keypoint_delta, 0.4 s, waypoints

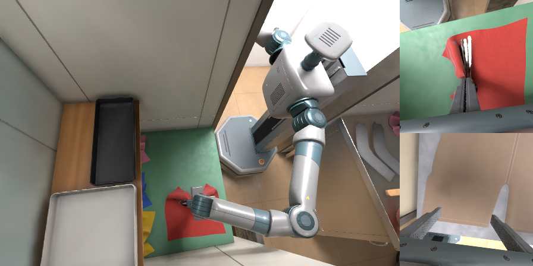R 95 920 810, 0 100 0, -14 0 99, 128. L 90 985 82, -1 99 16, 14 16 -98, 2. Base. Camera 1850, 11 91 40, 99 -12 0

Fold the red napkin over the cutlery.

R500501501 L503505480499499509497495517 B500500500
